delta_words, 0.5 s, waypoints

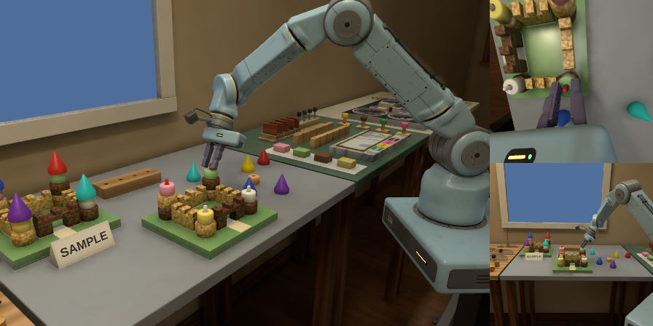R -88 326 944, -28 86 -42, -84 0 55, 16. Camera 439, 0 33 95, 100 -1 0

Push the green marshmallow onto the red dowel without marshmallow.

R up 15 away 3 tipaway 0 close 1
